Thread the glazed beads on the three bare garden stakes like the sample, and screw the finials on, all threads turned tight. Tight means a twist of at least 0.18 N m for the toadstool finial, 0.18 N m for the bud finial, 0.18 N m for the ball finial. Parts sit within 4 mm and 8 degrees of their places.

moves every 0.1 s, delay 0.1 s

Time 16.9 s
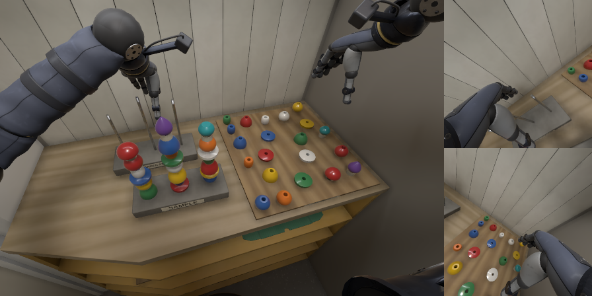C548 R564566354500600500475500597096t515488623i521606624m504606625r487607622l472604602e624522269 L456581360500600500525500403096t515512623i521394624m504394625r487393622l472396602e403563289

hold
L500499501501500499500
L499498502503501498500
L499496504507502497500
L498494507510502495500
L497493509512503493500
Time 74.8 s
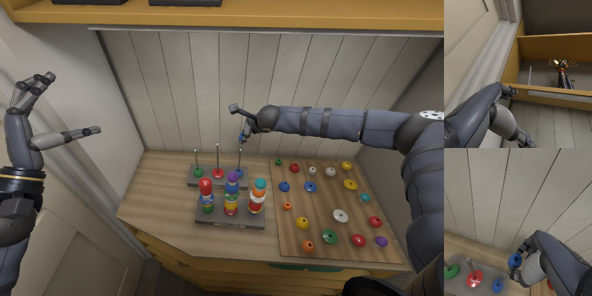C548 R518635383472596505517499599015t515524624i515564625m507545563r490543556l478541551e596570314 L427562328549503587548582470096t515512623i521394624m504394625r487393622l472396602e397625215

R457488492499495501500
R465494493500496500500
R473499494
R483501495
R490501497
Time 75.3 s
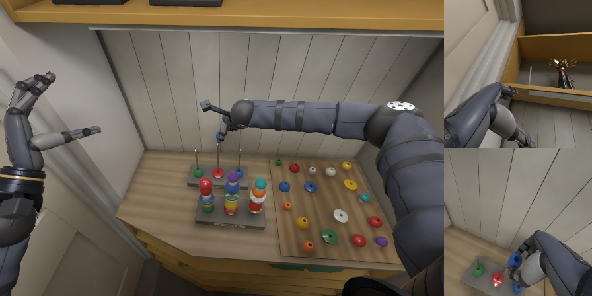C548 R498631379471596503510500600015t515524624i515564625m507545563r490543556l478541551e584569320 L427562328549503587548582470096t515512623i521394624m504394625r487393622l472396602e397625215

R496501499
hold
Rt501518495
hold
hold
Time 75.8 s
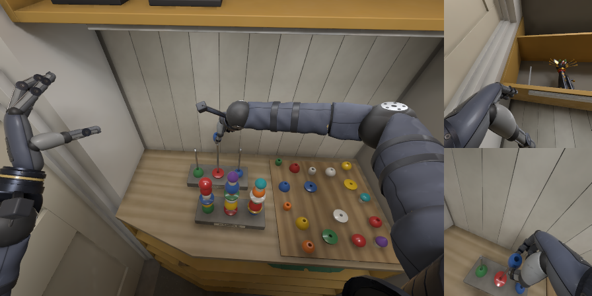C548 R496631379471596503510500600015t515524624i515564625m507545563r490543556l478541551e581570321 L427562328549503587548582470096t515512623i521394624m504394625r487393622l472396602e397625215

L500502500
R500499500e501500501 L500506500e500507500
Re501503501 L500511500e499512500
Re502507501 L500514500e499515501
Re502508500 L500516500e499516500
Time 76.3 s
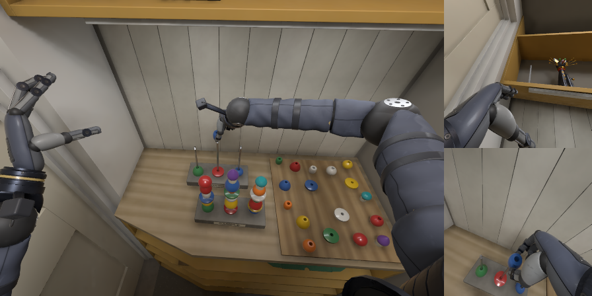C548 R497628379471596503510500600015t515524624i515564625m507545563r490543556l478541551e582567321 L427563328549503587548582470096t515512623i521394624m504394625r487393622l472396602e397624215

Re502509500 L500517500e499517500
Re502509500 L500517499e499517500
Re502509500 L500515499e500516500
R500500500e501507500 L500513500e500514501
Re501505500 L500509500e500510501
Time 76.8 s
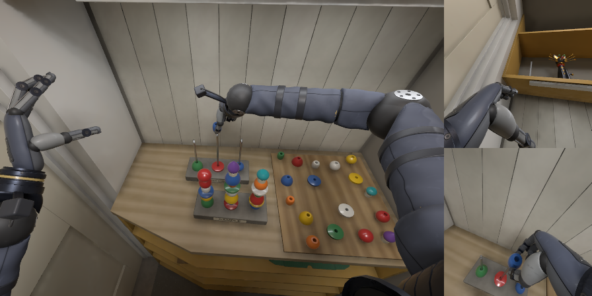C548 R496618379471596503510500600015t515524624i515564625m507545563r490543556l478541551e583563321 L427562328549503587548582470096t515512623i521394624m504394625r487393622l472396602e397624215

L500506500e500506500
hold
hold
hold
hold
R500503500 L500500500
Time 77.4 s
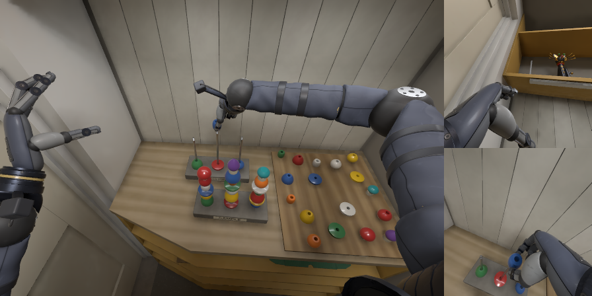C548 R496616379471596503510500600015t515524624i515564625m507545563r490543556l478541551e583562322 L427562328549503587548582470096t515512623i521394624m504394625r487393622l472396602e397625215

R499507500
R499513500500499500500
R500520500
R501529500501499499500
R500537500
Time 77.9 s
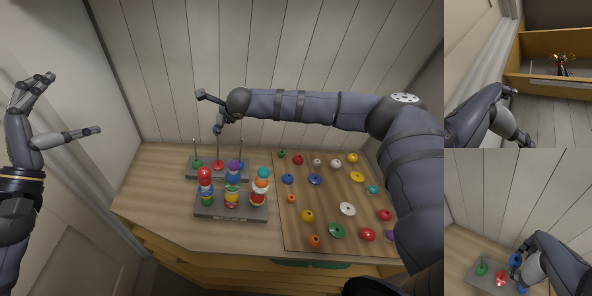C548 R496624379471596503509500600015t515524624i515564626m507545563r490543556l478541551e582565321 L427562328549503587548582470096t515512623i521394624m504394625r487393622l472396602e397625215

R499540500502499499500e495517499
R499541499e493517499
R500541499501499500500e494519498
R500541499e493521497
R500540500e491521497
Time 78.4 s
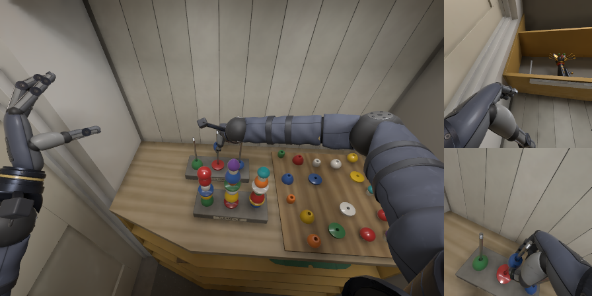C548 R496646379472596504507498600015t515524624i515565626m507545563r490543556l478541551e579575321 L427562328549503587548582470096t515512623i521394624m504394625r487393622l472396602e397625215

R500539500e491520496
R500534499
R501527499
R500519499
R500512500
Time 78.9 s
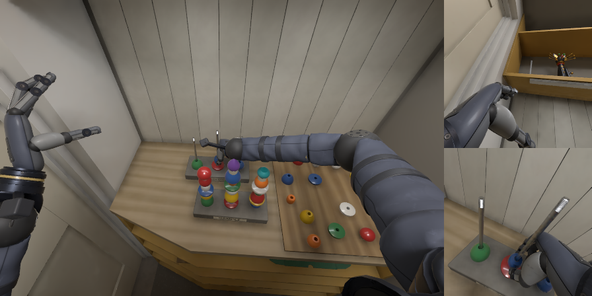C548 R496665379472596504507498600015t515524624i515565626m507545563r490543556l478541551e574586319 L427563328549503587548582470096t515512623i521394624m504394625r487393622l472396602e397625215

R500505500
hold
hold
R500501500t501513498i502486496
R500500500t501504499i501495499
R500493500t500499500i500501500
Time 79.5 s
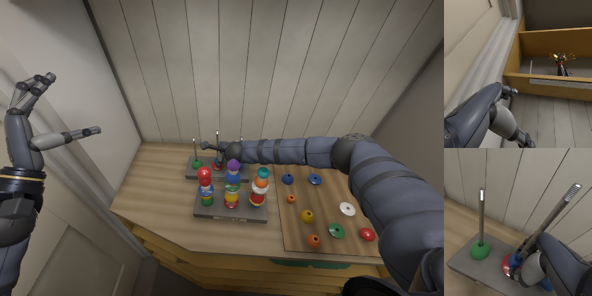C548 R496667379472596504507498600016t515524624i515565626m507545563r490543556l478541551e573588318 L427563328549503587548582470096t515512623i521394624m504394625r487393622l472396602e397625215

R500484500t500498500i500502500
R500471500t500497500i500503500e508482505
R501460500t500496500i500504500e510476506
R503453500t500489500i500514499m500499505r500498504l500500503e513475504
R506451500t500488500i500515499m500498507l500499503e515475502
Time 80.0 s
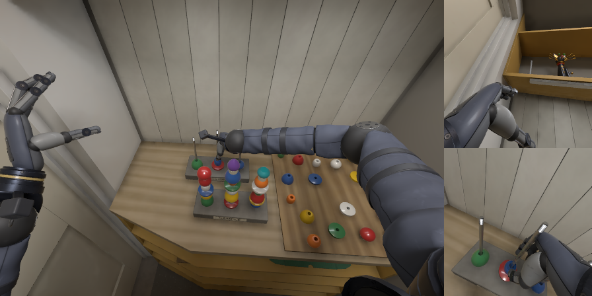C548 R496653379472596505507497600023t514520624i515570626m507545563r490543556l478541551e577581320 L427562328549503587548582470096t515512623i521394624m504394625r487393622l472396602e397625215

R517455501500502500500t500492500m500499508r500498507l501498506e521477498
R530462502500504500500i500505500m500500506r500500504l500499503e529477493
R540470503500505501500r500500502l500500503
R547478504499507501500t501500500m500501502r500500502l500500502
R550485504499508501500
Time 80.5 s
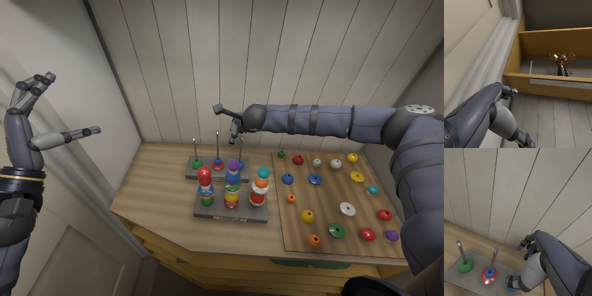C548 R511631380472596507514497599039t514510624i515584625m507543573r490541563l478540557e590569317 L427562328549503587548582470096t515512623i521394624m504394625r487393622l472396602e397625215

R551489504500509502500m500500501r500500502
R552494504500511502500r500500502l501500501e530493479
R552497504500512502500e527493479
R552499504501513502500e524496479
R553501504501514502500e522497479
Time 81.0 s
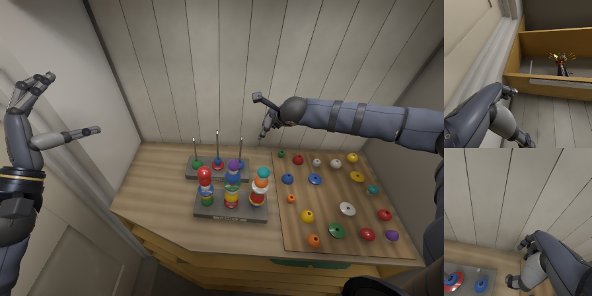C548 R540627383470595513534498594039t515510624i515584625m507543574r490541566l479540559e608565306 L427562328549503587548582470096t515512623i521394624m504394625r487393622l472396602e397625215

R553503504500514502500l500499501
R552505504500515502500
R551506504501516501500
R552508504501516501500
R551509504501516502500
